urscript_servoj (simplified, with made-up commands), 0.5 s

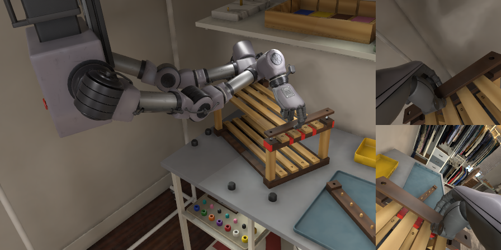R joints 55 -18 41 -50 -102 97, 654 -201 243, 3 -3 -100, 1 -100 3, 26, tips 14 26 124, 22 67 125, 5 67 125, -12 43 55, -28 40 51. L joints 55 -18 38 -50 -100 101, 657 197 229, 5 4 -100, 1 -100 -4, 26, tips 15 -26 124, 22 -67 125, 5 -67 125, -12 -42 56, -28 -40 52. Torso joints 689. Base. Camera -35 -1016 924, 29 79 -54, 91 -41 -11
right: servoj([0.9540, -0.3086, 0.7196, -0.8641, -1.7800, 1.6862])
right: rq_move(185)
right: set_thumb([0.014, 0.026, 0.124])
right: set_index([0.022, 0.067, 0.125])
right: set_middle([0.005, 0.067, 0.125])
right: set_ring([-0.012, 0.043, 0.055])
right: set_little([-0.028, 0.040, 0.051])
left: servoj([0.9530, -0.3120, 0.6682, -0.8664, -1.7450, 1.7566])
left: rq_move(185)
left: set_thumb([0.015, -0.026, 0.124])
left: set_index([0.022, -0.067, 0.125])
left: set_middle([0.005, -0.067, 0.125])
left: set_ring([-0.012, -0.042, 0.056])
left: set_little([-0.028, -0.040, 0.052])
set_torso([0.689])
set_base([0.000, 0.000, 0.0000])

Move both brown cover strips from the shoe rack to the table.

right: rq_move(224)
right: set_thumb([0.017, 0.051, 0.115])
right: set_index([0.021, 0.054, 0.122])
right: set_middle([0.005, 0.055, 0.121])
right: set_ring([-0.012, 0.043, 0.056])
left: servoj([0.9551, -0.3132, 0.6791, -0.8683, -1.7544, 1.7480])
left: rq_move(225)
left: set_thumb([0.018, -0.051, 0.116])
left: set_index([0.021, -0.054, 0.121])
left: set_middle([0.005, -0.055, 0.121])
left: set_little([-0.027, -0.040, 0.051])
